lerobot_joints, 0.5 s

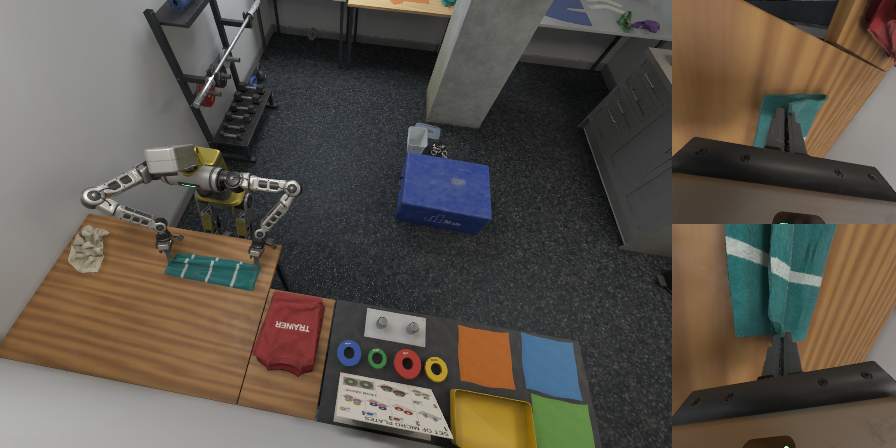R joints 111 24 -137 127 -138 55 -172, 416 -101 872, 53 8 -84, 76 41 51, 3. L joints 75 97 -111 131 -154 34 -20, 369 361 852, 64 -7 -76, 77 6 64, 3. Torso joints 401. Base. Camera 859 855 2361, -48 -6 -87, -17 98 2
{"right_j1.pos": 111.1, "right_j2.pos": 24.1, "right_j3.pos": -137.2, "right_j4.pos": 127.1, "right_j5.pos": -137.5, "right_j6.pos": 55.4, "right_j7.pos": -172.2, "right_grip.pos": 2, "left_j1.pos": 75.0, "left_j2.pos": 97.1, "left_j3.pos": -111.2, "left_j4.pos": 130.9, "left_j5.pos": -154.4, "left_j6.pos": 33.8, "left_j7.pos": -20.2, "left_grip.pos": 2, "t1.pos": 401.4, "forward.pos": 0.0, "left.pos": 0.0, "turn_left.pos": 0.0}

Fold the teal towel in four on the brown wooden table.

{"right_j1.pos": 114.8, "right_j2.pos": 14.9, "right_j3.pos": -146.3, "right_j4.pos": 128.7, "right_j5.pos": -143.8, "right_j6.pos": 51.6, "right_j7.pos": -172.6, "right_grip.pos": 1, "left_j1.pos": 75.0, "left_j2.pos": 97.3, "left_j3.pos": -111.1, "left_j4.pos": 131.1, "left_j5.pos": -154.5, "left_j6.pos": 34.0, "left_j7.pos": -20.1, "left_grip.pos": 0, "t1.pos": 400.8, "forward.pos": -0.1, "left.pos": 0.0, "turn_left.pos": 0.0}
